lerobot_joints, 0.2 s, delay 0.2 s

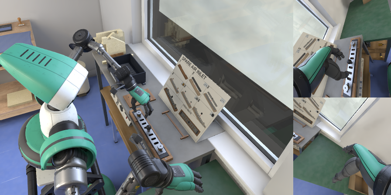R joints -55 81 118 103 96 -107 6, 329 -498 333, 0 0 -100, 100 0 0, 96, tips 15 -12 123, 21 106 124, 4 106 125, -13 107 122, -28 104 102. L joints 133 42 -108 123 95 -49 33, 414 -7 155, 1 0 -100, -62 78 0, 50, tips 15 -14 124, 24 -79 126, 6 -79 126, -10 -40 66, -22 -39 60. Torso joints 220. Base. Camera 123 -771 981, 29 69 -67, 92 -39 0
{"right_j1.pos": -55.0, "right_j2.pos": 81.4, "right_j3.pos": 118.2, "right_j4.pos": 103.0, "right_j5.pos": 95.7, "right_j6.pos": -106.8, "right_j7.pos": 5.6, "right_grip.pos": 100, "right_thumb_x.pos": 14.9, "right_thumb_y.pos": -12.0, "right_thumb_z.pos": 123.1, "right_index_x.pos": 21.1, "right_index_y.pos": 105.6, "right_index_z.pos": 124.2, "right_middle_x.pos": 3.9, "right_middle_y.pos": 106.3, "right_middle_z.pos": 125.3, "right_ring_x.pos": -12.6, "right_ring_y.pos": 106.7, "right_ring_z.pos": 121.6, "right_little_x.pos": -28.2, "right_little_y.pos": 104.3, "right_little_z.pos": 102.2, "left_j1.pos": 133.4, "left_j2.pos": 41.8, "left_j3.pos": -107.7, "left_j4.pos": 123.4, "left_j5.pos": 95.3, "left_j6.pos": -48.9, "left_j7.pos": 32.6, "left_grip.pos": 52, "left_thumb_x.pos": 15.2, "left_thumb_y.pos": -14.1, "left_thumb_z.pos": 124.4, "left_index_x.pos": 23.7, "left_index_y.pos": -78.9, "left_index_z.pos": 125.6, "left_middle_x.pos": 6.2, "left_middle_y.pos": -79.1, "left_middle_z.pos": 125.5, "left_ring_x.pos": -9.7, "left_ring_y.pos": -40.0, "left_ring_z.pos": 65.8, "left_little_x.pos": -21.5, "left_little_y.pos": -39.1, "left_little_z.pos": 59.8, "t1.pos": 220.5, "forward.pos": 0.0, "left.pos": 0.0, "turn_left.pos": 0.0}

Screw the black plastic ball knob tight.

{"done": true}
